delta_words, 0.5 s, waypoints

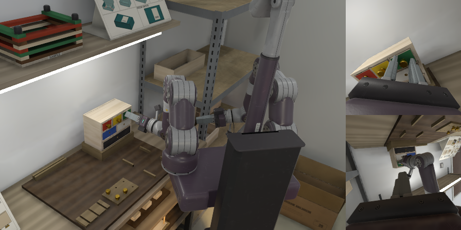R 191 831 1364, -97 26 5, -6 -1 -100, 0. L -138 856 1404, -83 0 55, 43 63 65, 30. Base. Camera 1042, 4 51 86, 100 -8 0

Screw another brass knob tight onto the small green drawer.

R right 0 tipaway 0 open 1 L near 1 tipnear 4 tipleft 3 close 14 B500500500
